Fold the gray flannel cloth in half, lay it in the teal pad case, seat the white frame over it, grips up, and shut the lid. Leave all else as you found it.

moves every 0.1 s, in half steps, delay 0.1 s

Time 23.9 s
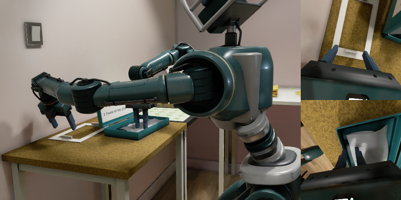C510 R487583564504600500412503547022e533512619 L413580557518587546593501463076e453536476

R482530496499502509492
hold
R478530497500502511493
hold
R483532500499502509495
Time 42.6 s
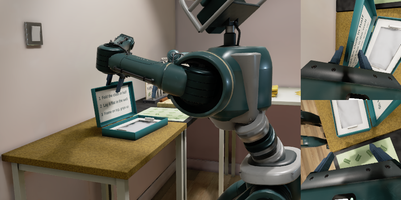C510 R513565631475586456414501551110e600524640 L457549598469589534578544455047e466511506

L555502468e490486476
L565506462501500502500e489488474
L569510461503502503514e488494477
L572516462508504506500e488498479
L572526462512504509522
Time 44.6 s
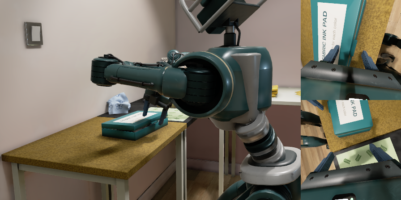C510 R513565631475586456414501551110e600524640 L499577574476594526581534452070e462520503

L521494486474496480500
L518502490480498484500
L512512492485498488500
L505518496492498494500
L502520499
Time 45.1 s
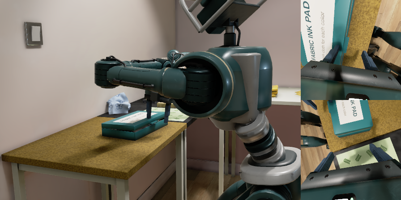C510 R513565631475586456414501551110e600524640 L503578571490599507586512450070e464522507

L500520500
L500516500499500498500
L500518500
hold
hold
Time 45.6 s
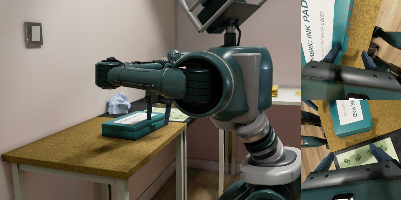C510 R513564631475586456414500551110e600524640 L503579571490599507586512450070e464523507

L500502500497500497540
L499482498
L491452493
L483430481
L470424464e481458458
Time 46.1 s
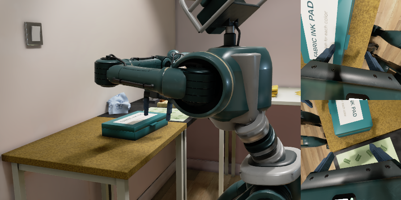C510 R513565631475586456414501551110e600524640 L502570569491599505586511450101e463519505

L459428451e476458443
L454434446
L456442448
L466458459500500500500
L477472472
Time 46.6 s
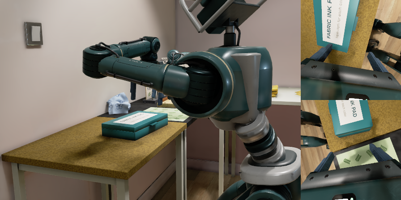C510 R513565631475586456414501551110e600524640 L492555557491599506586511450110e458512492

L488486485
L496496495
hold
hold
hold
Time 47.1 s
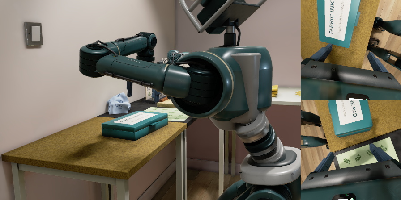C510 R513565631475586456414501551110e600524640 L489552554491599506586511450110e457511487

hold
hold
hold
hold
hold
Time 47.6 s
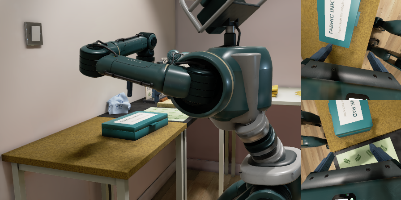C510 R513565631475586456414501551110e600524640 L489552554491599506586511450110e457511488

done
